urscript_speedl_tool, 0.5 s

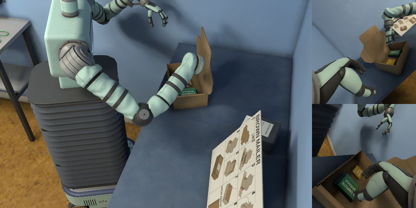R 93 1054 1205, 5 100 1, -10 0 99, 46, tips 12 12 105, 18 69 106, 3 72 106. L -33 962 1534, 12 95 -28, -92 21 33, 49, tips 13 -10 105, 18 -72 105, 4 -72 106. Base. Camera 1173, -3 70 71, 100 4 0

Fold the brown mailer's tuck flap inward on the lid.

speedl(in_tool([0.021, -0.039, 0.009, 0.00, -0.07, 0.00]), a=5) # right
rq_move(159) # right
set_thumb([0.002, 0.005, -0.002]) # right
set_index([0.000, -0.011, -0.002]) # right
set_middle([0.000, -0.008, -0.002]) # right
speedl(in_tool([0.114, -0.188, -0.041, 0.18, 0.35, -0.28]), a=5) # left
rq_move(155) # left
set_thumb([0.000, -0.003, 0.000]) # left
set_index([0.000, 0.009, 0.000]) # left
set_middle([0.000, 0.012, 0.000]) # left
set_base([0.000, 0.000, 0.000])
